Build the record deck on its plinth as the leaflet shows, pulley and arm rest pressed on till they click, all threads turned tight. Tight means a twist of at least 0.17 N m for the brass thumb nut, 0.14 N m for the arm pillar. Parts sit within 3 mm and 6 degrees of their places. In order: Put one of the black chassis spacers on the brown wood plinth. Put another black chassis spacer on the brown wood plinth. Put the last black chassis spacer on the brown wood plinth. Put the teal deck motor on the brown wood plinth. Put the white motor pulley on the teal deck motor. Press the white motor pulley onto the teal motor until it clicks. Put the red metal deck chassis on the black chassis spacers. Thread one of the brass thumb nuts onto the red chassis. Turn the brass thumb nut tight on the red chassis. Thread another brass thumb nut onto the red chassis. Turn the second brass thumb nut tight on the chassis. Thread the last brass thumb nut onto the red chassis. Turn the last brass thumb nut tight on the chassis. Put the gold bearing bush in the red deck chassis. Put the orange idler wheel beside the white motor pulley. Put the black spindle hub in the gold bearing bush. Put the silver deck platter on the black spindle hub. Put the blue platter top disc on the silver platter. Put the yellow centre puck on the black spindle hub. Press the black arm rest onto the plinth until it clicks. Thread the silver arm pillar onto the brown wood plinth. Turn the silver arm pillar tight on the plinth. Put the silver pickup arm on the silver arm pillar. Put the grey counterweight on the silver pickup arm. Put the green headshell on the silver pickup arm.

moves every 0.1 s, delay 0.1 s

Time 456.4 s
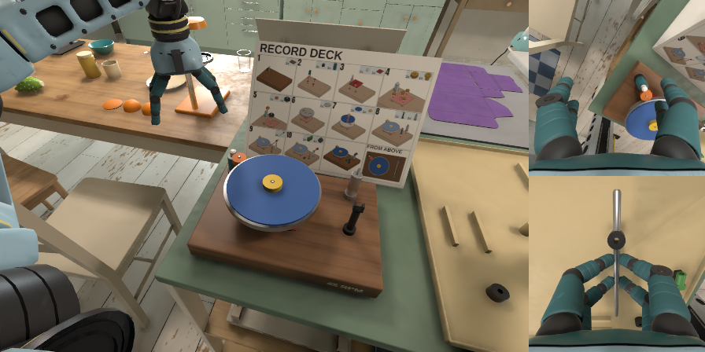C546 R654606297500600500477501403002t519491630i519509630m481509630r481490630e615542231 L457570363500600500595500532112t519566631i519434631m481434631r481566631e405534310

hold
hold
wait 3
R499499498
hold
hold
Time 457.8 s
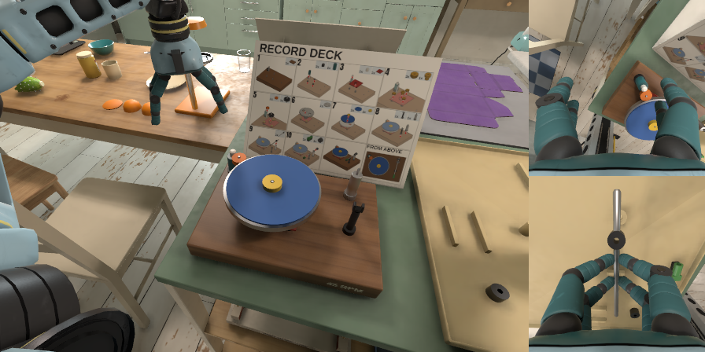C546 R649604298500600500484500401002t519491630i519509630m481509630r481490630e615540229 L457570363500600500595500532112t519566631i519434631m481434631r481566631e405534310

R428485520500463501500
R426484521500461501500
R426484521500460501500
R426485522500460501500
R425486522500460501500e483490528
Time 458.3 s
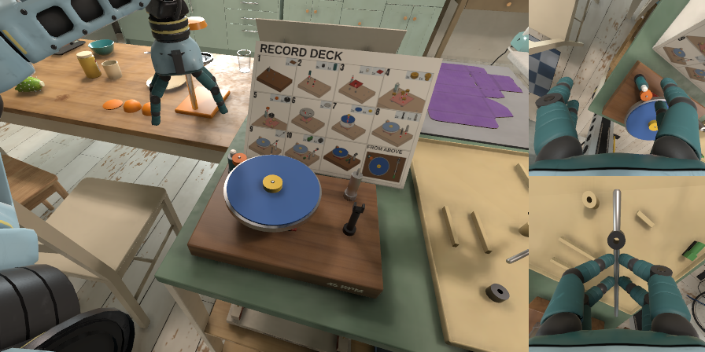C546 R618598307501600500539500408002t519491630i519509630m481509630r481490630e613534232 L457570363500600500595500532112t519566631i519434631m481434631r481566631e405534310

R425486522500462501500e479489531
R425486521500465501500e476490533
R426485521500469501500e472492535
R426484521500473501500e468493536
R427483521500477501500e464494536
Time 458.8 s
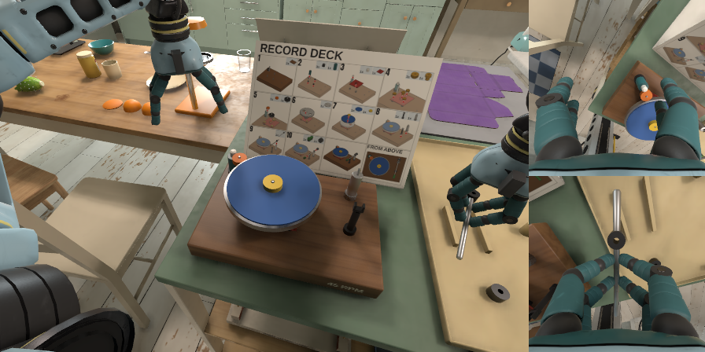C546 R581591318501600500586499449002t519491630i519509630m481509630r481490630e603529245 L457570363500600500595500532112t519566631i519434631m481434631r481566631e405534310

R428481521500480501500e460495535
R432483520501485501500e458496533
R438486517501490501500
R451492513
R465498509501498501500
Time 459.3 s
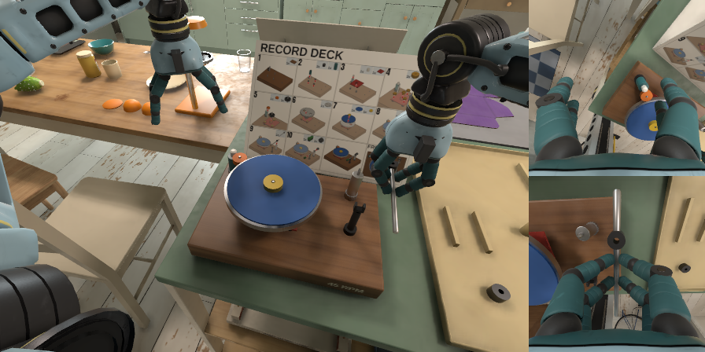C546 R549583327500600499597499476002t519491630i519509630m481509630r481490630e585526259 L457570363500600500595500532112t519566631i519434631m481434631r481566631e406534310

R481501504
R492501501
hold
hold
hold
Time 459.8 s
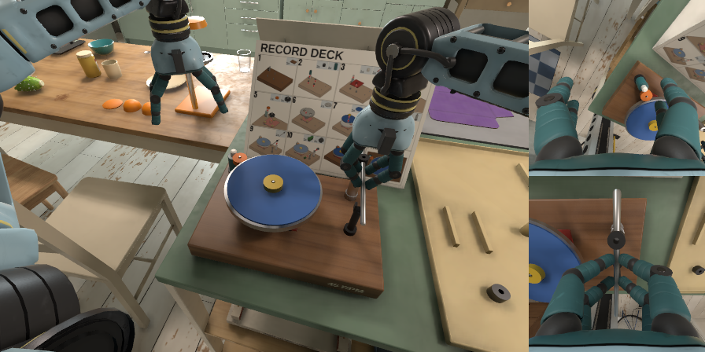C546 R540583330500600500597500478002t519491630i519509630m481509630r481490630e578527263 L457570363500600500595500532112t519566631i519434631m481434631r481566631e406534310

hold
hold
R502499498
R503499498
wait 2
Rt500510496r500519490
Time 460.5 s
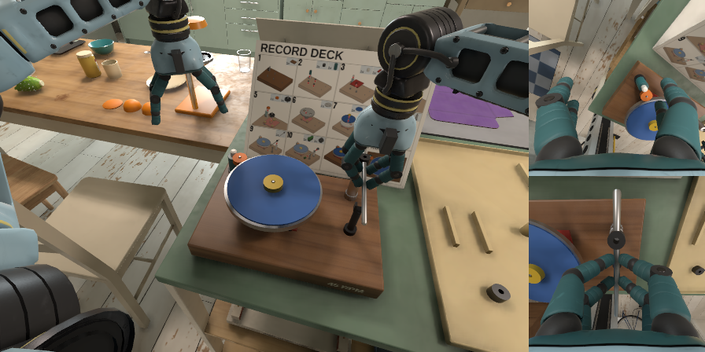C546 R540583330500600500597500478002t519491630i519509630m481509630r481490630e579527263 L457570363500600500595500532112t519566631i519434631m481434631r481566631e406534310

hold
hold
R499505498501501499500
R498510498501502498500
R499512498501502499500
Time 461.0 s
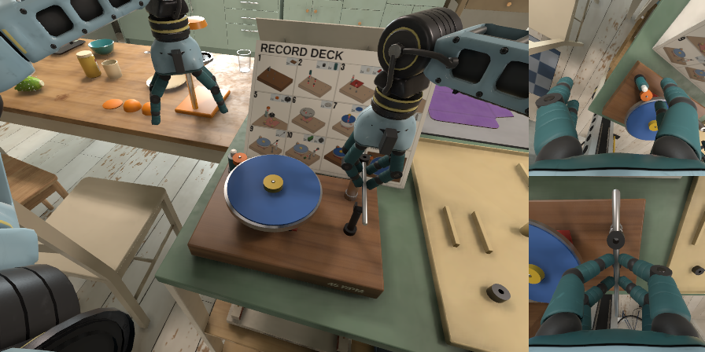C546 R540583330500600500597500477003t519490630i519509630m481509630r481490630e579527263 L457570363500600500595500532112t519566631i519434631m481434631r481566631e406534310

R500509498
R501505498i500484492r500518491
hold
hold
hold
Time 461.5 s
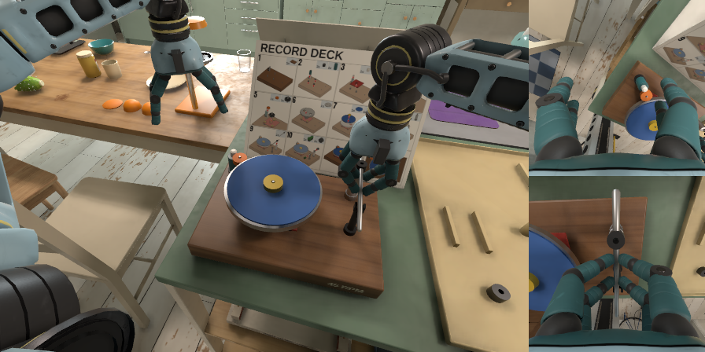C546 R540587330501600501597499475003t519490630i519509630m481509630r481490630e579528263 L457570363500600500595500532112t519566631i519434631m481434631r481566631e406534310

R500506499
R500512499
R500511498
hold
Rm500484492r500516492
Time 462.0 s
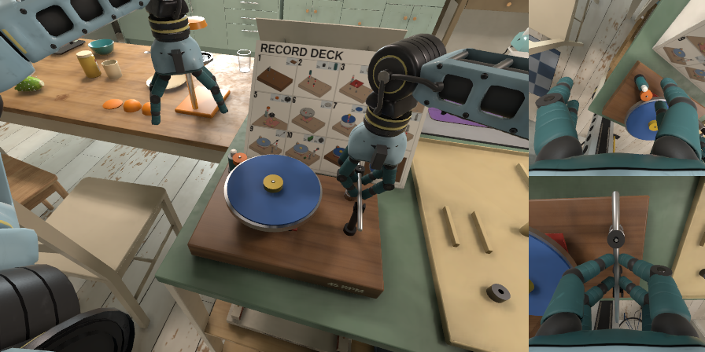C546 R540590330501600501597499476003t519490630i519509630m481508630r481491630e580529264 L457570363500600500595500532112t519566631i519434631m481434631r481566631e406534310

hold
hold
R500500499t500505498i500492496m500492496r500508496
Rt500499500i500499500m500499500r500499500
Rt500498500i500502500m500502500r500498500
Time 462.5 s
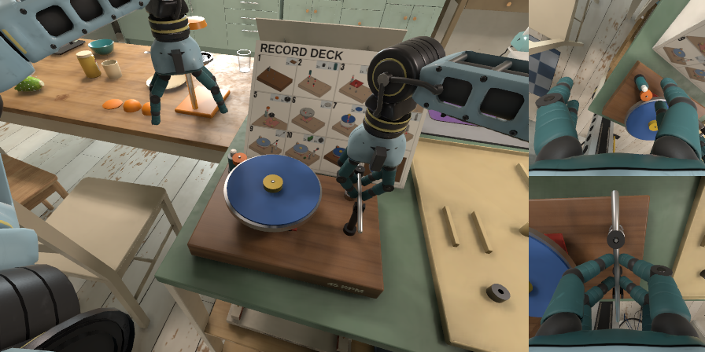C546 R540590330501600501597500476003t519490630i519510630m481509630r481491630e580529264 L457570363500600500595500532112t519566631i519434631m481434631r481566631e405534310

Rt500496500i500504500m500504500r500496500
Rt500489500i500511500m500511500r500489500
Rt500481501i500521500m500521500r500481501
Ri500517500m500517500r500483501
Ri500511500m500511500
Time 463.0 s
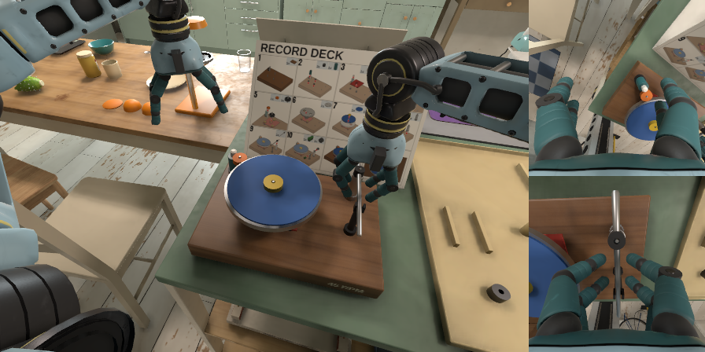C546 R540591330501600501597499476026t519478631i519520631m481520631r481481630e580529264 L457570363500600500595500532112t519566631i519434631m481434631r481566631e406534310

hold
hold
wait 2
R500493498
R501483498
R503478497502502499500
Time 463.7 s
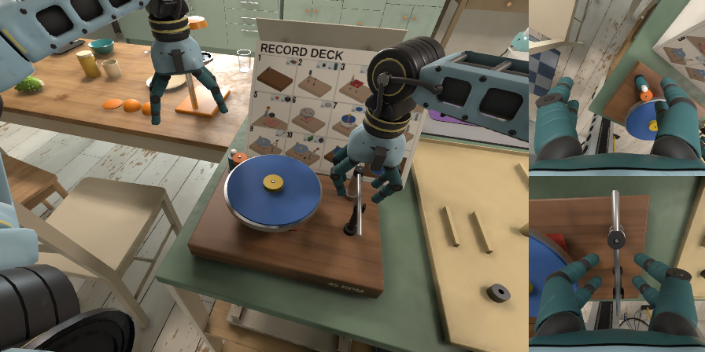C546 R540591330501600501597499475045t519469631i519531631m481531631r481470631e580529264 L457570363500600500595500532112t519566631i519434631m481434631r481566631e406534310

R508483496505505498500
R519493491512512495500
R534502483522522490500
R545511474531532484500
R550519465535538478500e510464465
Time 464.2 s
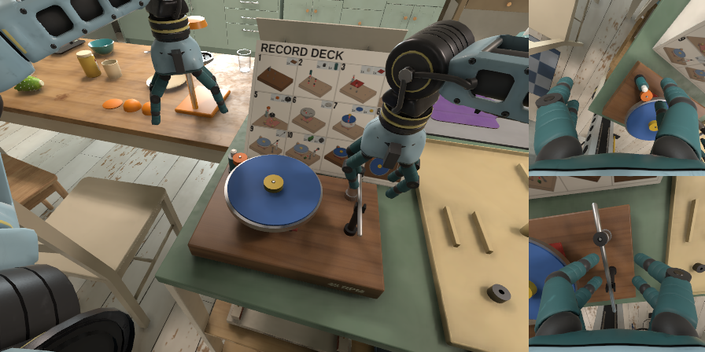C546 R546585328509599515592498462045t519469631i519531631m481531631r481470631e586522257 L457570363500600500595500532112t519566631i519434631m481434631r481566631e406534309

R553524459533539474500
R556527457528537471500
R560526456522532472500
R563524456516526475500e499511511
R564521457511521479500e524528505
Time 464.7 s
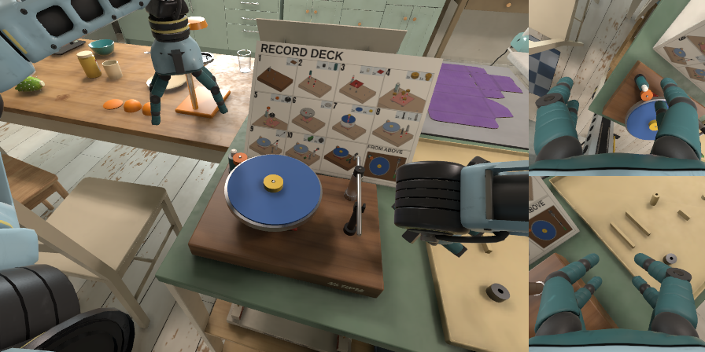C546 R572595312559571539556500417046t519469631i519531631m481531631r481470631e586511249 L457570363500600500595500532112t519566631i519434631m481434631r481566631e406534310

R562521458507516484500e538537497
R553521463504511489500e536533491
R539520472e529527488
R524516482e520521491
Re511513495
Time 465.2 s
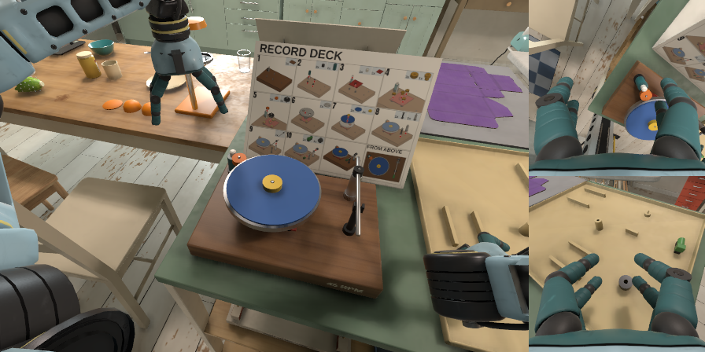C546 R596604296580552531536501407046t519469631i519531631m481531631r481470631e599523246 L457570363500600500595500532112t519566631i519434631m481434631r481566631e405534310

hold
hold
hold
R501508499
R501517499
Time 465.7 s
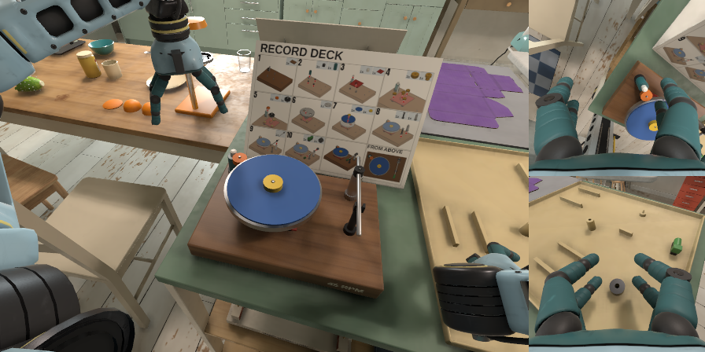C546 R601607293581550530535500406046t519469631i519531631m481531631r481470631e602526245 L457570363500600500595500532112t519566631i519434631m481434631r481566631e405534310

R501520499
R500518499
R500511498
hold
hold
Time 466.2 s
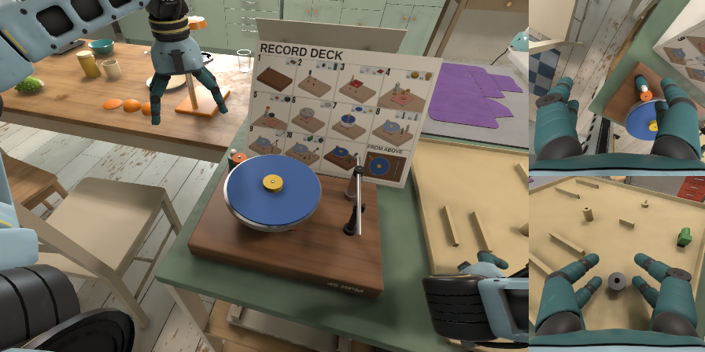C546 R601614293581550530535500406046t519469631i519531631m481531631r481470631e601531248 L457570363500600500595500532112t519566631i519434631m481434631r481566631e405534310

hold
hold
Rm500492500r500508500
Rm500490500r500510500
Rm500490500r500509500
hold
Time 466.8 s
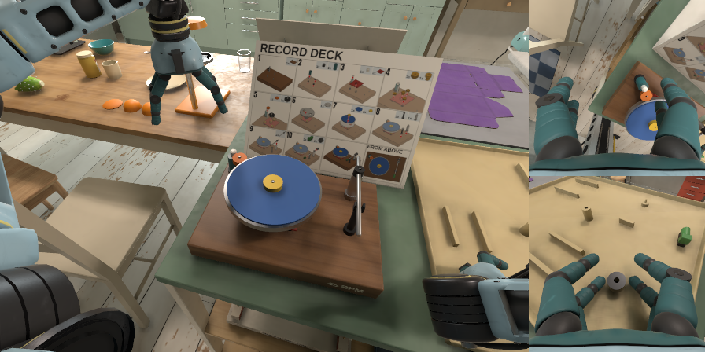C546 R601614293581550530535500406046t519469631i519531631m481524631r481477631e601531248 L457570363500600500595500532112t519566631i519434631m481434631r481566631e405534310

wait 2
Rr500502500
hold
Rm500499500r500504501
Rm500498500
Rm500497500r500504500
hold
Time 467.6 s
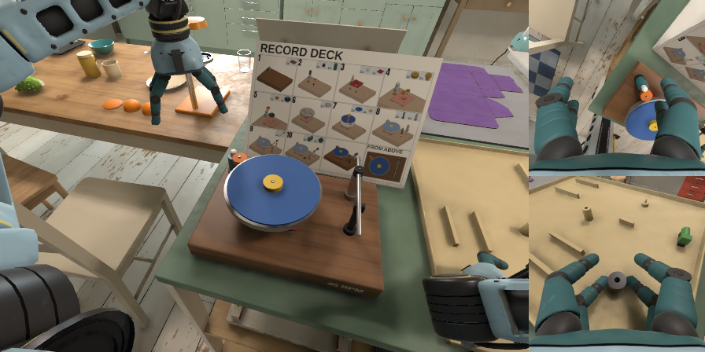C546 R601614293581550530535500406046t519469631i519531631m481520631r481481632e601531248 L457570363500600500595500532112t519566631i519434631m481434631r481566631e405534310

Rm500496499r500503498
Rm500493499r500506497
Rm500490498r500508496
Rm500489498r500510496
Rm500488497r500512497
Rm500486496
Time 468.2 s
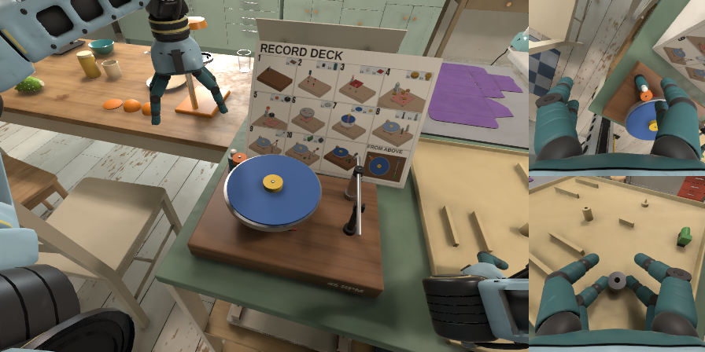C546 R601614293581550530535500406046t519469631i519531631m481519632r481481631e601531248 L457570363500600500595500532112t519566631i519434631m481434631r481566631e405534310

Rm500485495r500511498
hold
hold
hold
hold
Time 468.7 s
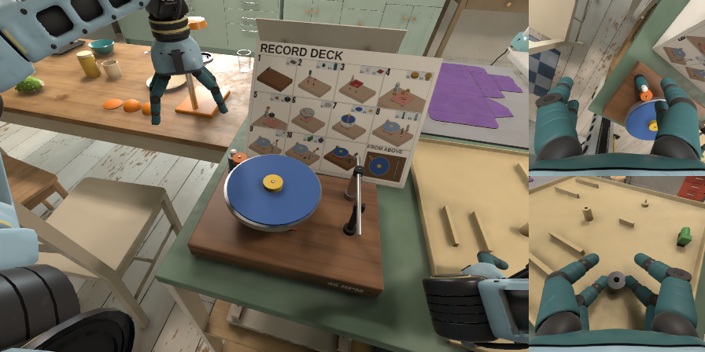C546 R601614293581550530535500406046t519469631i519531631m481518632r481481632e601531248 L457570363500600500595500532112t519566631i519434631m481434631r481566631e405534310

R500489499
R500478499
R500470499
R500471499500500499500
R501480499
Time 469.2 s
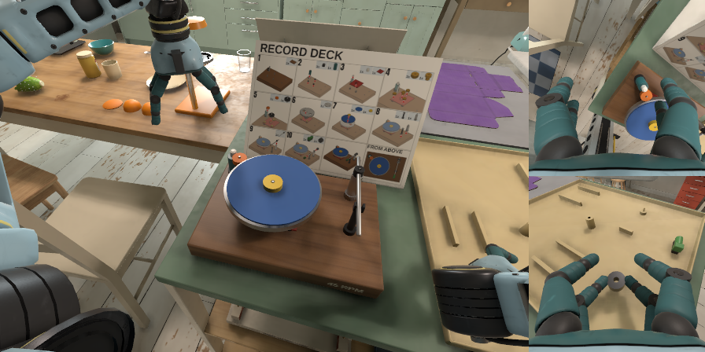C546 R601608293581551530535500406046t519469631i519531631m481518632r481480632e602527245 L457570363500600500595500532112t519566631i519434631m481434631r481566631e405534310

R501490499
hold
hold
hold
R493495506500505504500
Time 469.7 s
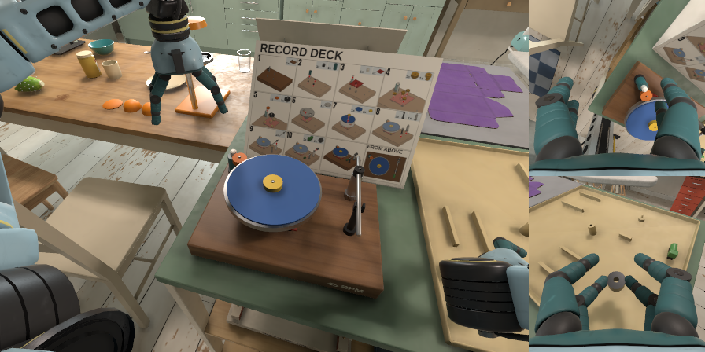C546 R601603293581550530535500406046t519469631i519531631m481518632r481480632e602524243 L457570363500600500595500532112t519566631i519434631m481434631r481566631e405534310

R484489515499512509500
R474484527499521516500
R467482535500529523500
R464482540503536530500e482509526
R464483541508541534500e483512524
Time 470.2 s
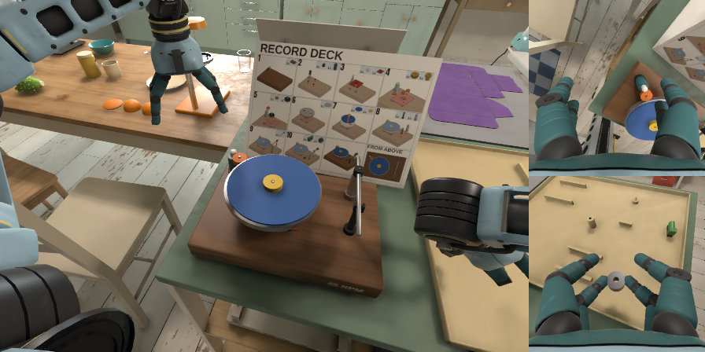C546 R591598303574567507506503400046t519469631i519531631m481517632r481480632e598526248 L457570363500600500595500532112t519566631i519434631m481434631r481566631e406534310

R466483540514544534500e487513519
R468483538519544533500e491512514
R468481536522542528500
R466480535523539523500
R464479534523535517500
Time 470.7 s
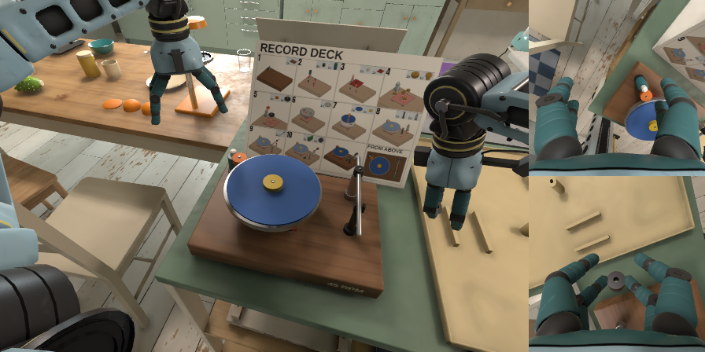C546 R574590321529595491439511421046t519469631i519531631m481517632r481480632e592530256 L457570363500600500595500532112t519566631i519434631m481434631r481566631e405534310

R464479532521530513500
R466481528519525509500
R470483524517522507500
R472486522517520505500
R473487522517520504500
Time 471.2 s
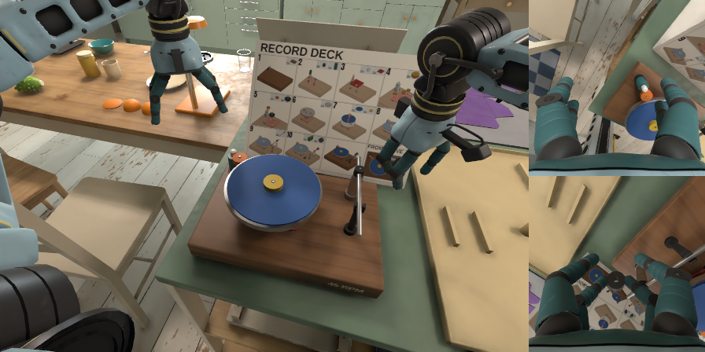C546 R558582335511599511410515459046t519469631i519531631m481517632r481480632e587529260 L457570363500600500595500532112t519566631i519434631m481434631r481566631e406534310

R473489523517520502500
R473493525518522501500
R476502525520524499500
R482512525522525498500
R490522520520523497500
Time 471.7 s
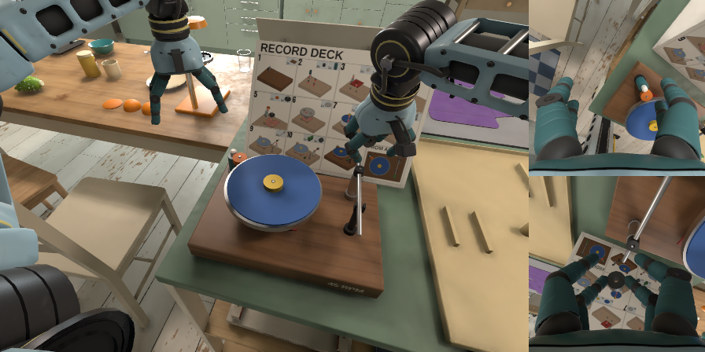C546 R545580347517593533402519496046t519469631i519531631m481517632r481480632e579527263 L457570363500600500595500532112t519566631i519434631m481434631r481566631e406534310

R498528513517519496500
R503530503511512497500
R505526496
R504517494
hold
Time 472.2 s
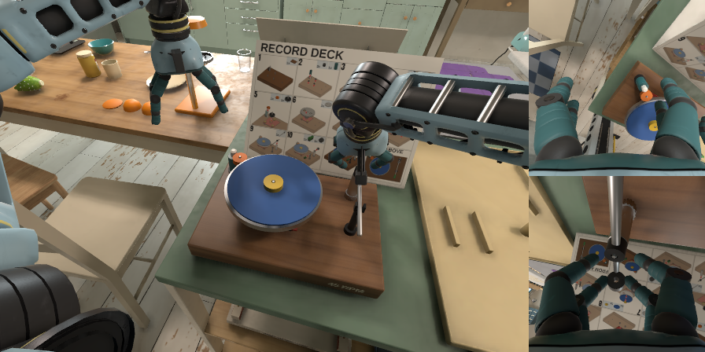C546 R545591351529585544405521522046t519469631i519531631m481517632r481480632e574529266 L457570363500600500595500532112t519566631i519434631m481434631r481566631e406534310

hold
hold
R499500494501501500500
R498500490
R497500488
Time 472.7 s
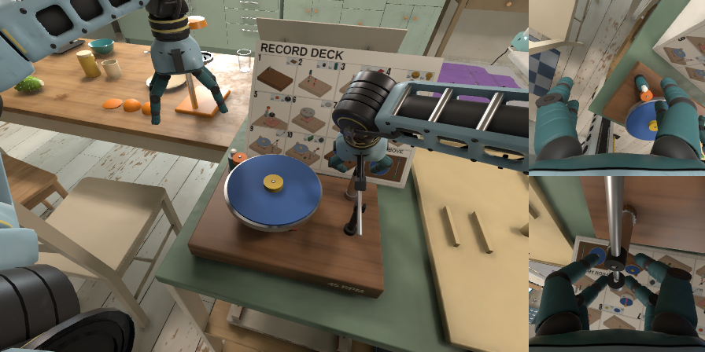C546 R545593350529585545405521522046t519469631i519531631m481517632r481480632e575529266 L457570363500600500595500532112t519566631i519434631m481434631r481566631e406534310

R498499488501500500500
hold
hold
R500500498
hold
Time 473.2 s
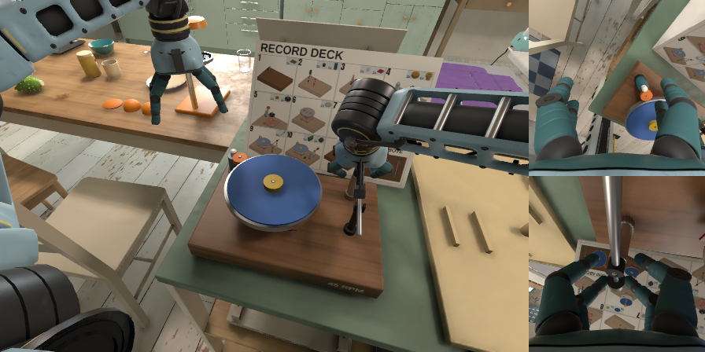C546 R544593347529584546405521523046t519469631i519531631m481517632r481480632e576528265 L457570363500600500595500532112t519566631i519434631m481434631r481566631e406534310

hold
hold
R499499494e498495499
R498499489e500494498
R497499486
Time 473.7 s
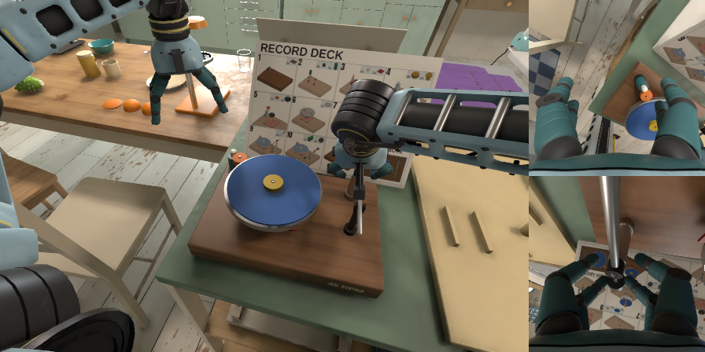C546 R543593346529584546405521523046t519469631i519531631m481517632r481480632e576527264 L457570363500600500595500532112t519566631i519434631m481434631r481566631e406534310

R498499486
R499499490
hold
hold
hold
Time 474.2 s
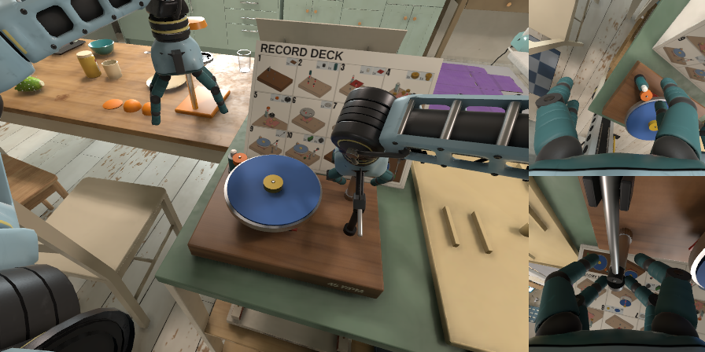C546 R543593342529584546405521523046t519469631i519531631m481517632r481480632e578525263 L457570363500600500595500532112t519566631i519434631m481434631r481566631e406534310

Rm500499499r500503499
Rm500500499r500501500
Rt500499500i500501500m500501500r500499500
Rt500496500i500504500m500502500r500497500
Rt500494500i500506500m500504500r500495500
Rt500498500i500502500m500515499r500487499
Rt500502500i500498500m500512499r500490499
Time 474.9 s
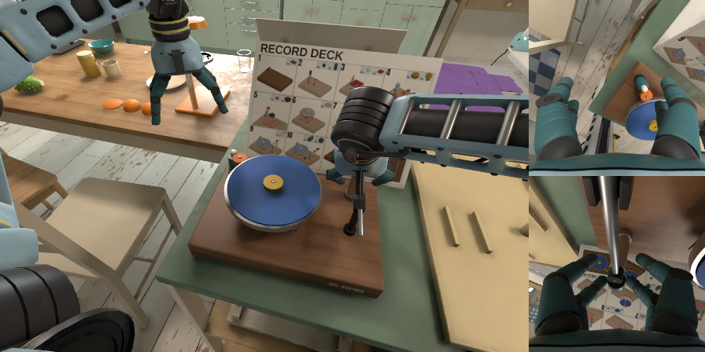C546 R543593342529584546405521523052t519466631i519534631m481521632r481477633e578525263 L457570363500600500595500532112t519566631i519434631m481434631r481566631e406534310

hold
Ri500498500r500498499
hold
hold
hold
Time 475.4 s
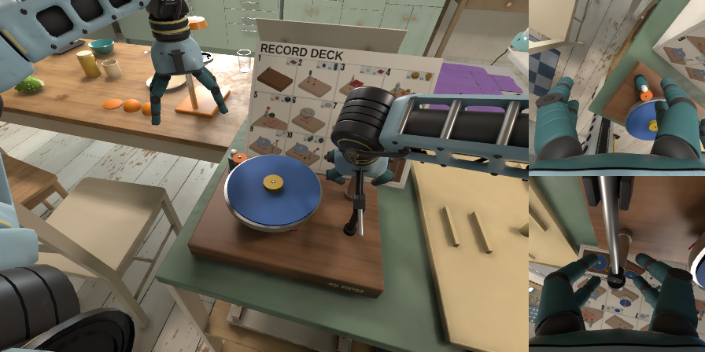C546 R543593342529584546405521523049t519467631i519532631m481533631r481468631e578525263 L457570363500600500595500532112t519566631i519434631m481434631r481566631e406534310

R500498498m500499500
R500488498
R500476499
R501467499
R501465498
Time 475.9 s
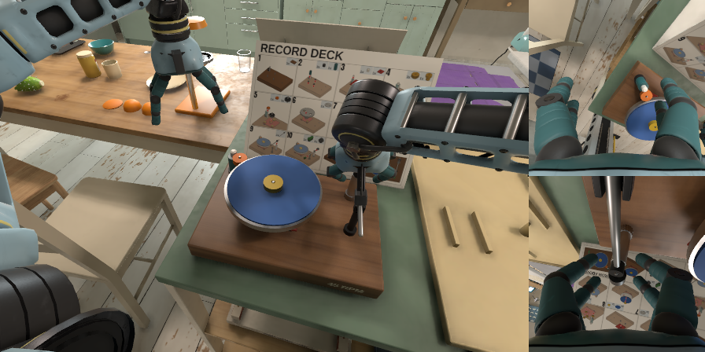C546 R543589342529584546405521523049t519467631i519532631m481532631r481468631e578524262 L457570363500600500595500532112t519566631i519434631m481434631r481566631e406534310

R503471496499501500500
R506480493497504501500
R516492486490513505500
R528502477483522509500
R542511466477531516500
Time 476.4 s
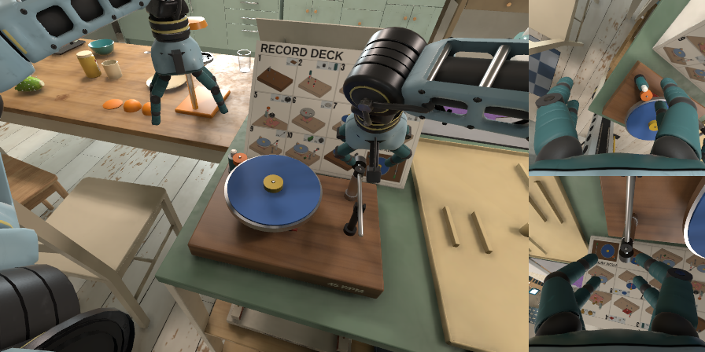C546 R545578340530587540406520527049t519467631i519532631m481532631r481468631e579520260 L457570363500600500595500532112t519566631i519434631m481434631r481566631e406534310

R553516458474537521500
R559521453474540526500
R561526451475541528500
R560532450479540530500
R559536450483539531500
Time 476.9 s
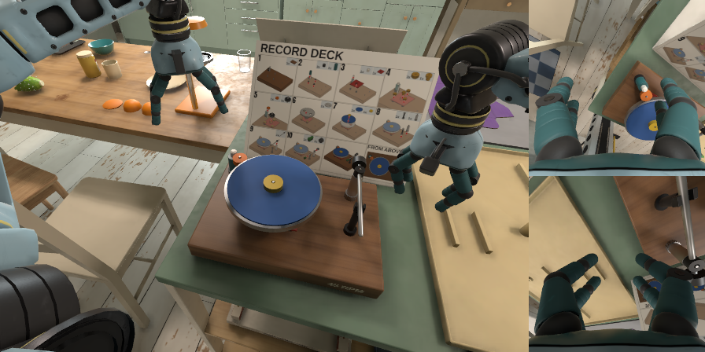C546 R567586321507600493428510569049t519467631i519532631m481532631r481468631e594529254 L457570363500600500595500532112t519566631i519434631m481434631r481566631e406534310

R559536449488535530500
R560533447491532528500
R562526445494527523500e532525441
R562519444497522519500
R562511445499518516500
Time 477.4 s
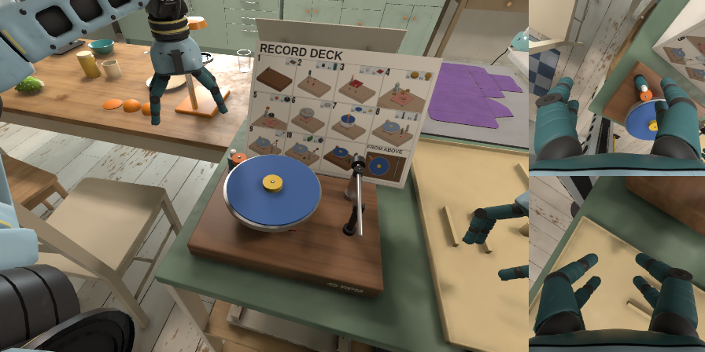C546 R593601299455588484471502596049t519467631i519532631m481532631r481468631e615544231 L457570363500600500595500532112t519566631i519434631m481434631r481566631e405534310

R561507445499515514500
R559504447499511510500
R554504451499506506500
R542506461
R530507472
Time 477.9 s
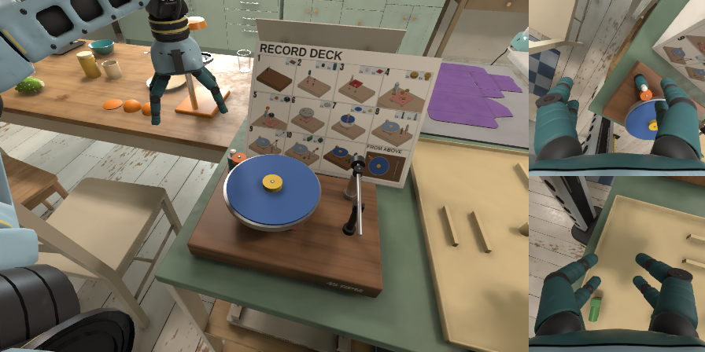C546 R620604276436577496493499600049t519468631i519532631m481532631r481468631e620550211 L457570363500600500595500532112t519566631i519434631m481434631r481566631e405534310

R516506485499500499500
hold
R501500498
hold
hold
